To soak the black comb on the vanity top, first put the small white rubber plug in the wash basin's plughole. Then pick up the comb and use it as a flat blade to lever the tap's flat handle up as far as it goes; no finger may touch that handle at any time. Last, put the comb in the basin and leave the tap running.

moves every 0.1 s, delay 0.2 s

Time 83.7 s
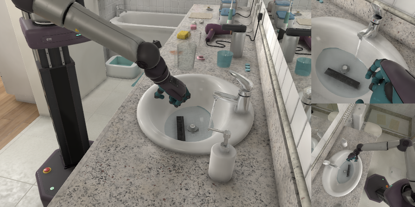C532 R513621447482592536598519498030t516516607i516578607m507543574r490540566l479539559e416528435

hold
hold
hold
hold
hold
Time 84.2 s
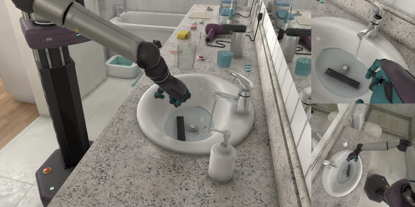C532 R513621447482592536598519499030t516516607i516578607m507543574r490540566l479539559e416528435

hold
hold
hold
hold
hold
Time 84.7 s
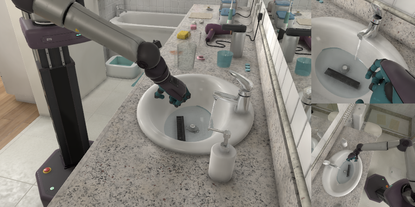C532 R513621447482592536598519499030t516516607i516578607m507543574r490540566l479539559e416528435

hold
hold
hold
hold
hold
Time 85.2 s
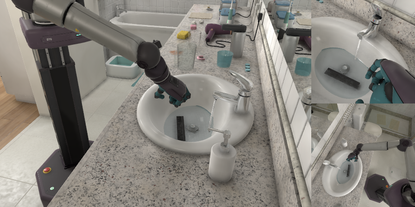C532 R513621447482592536598519499030t516516607i516578607m507543574r490540566l479539559e416528435

done
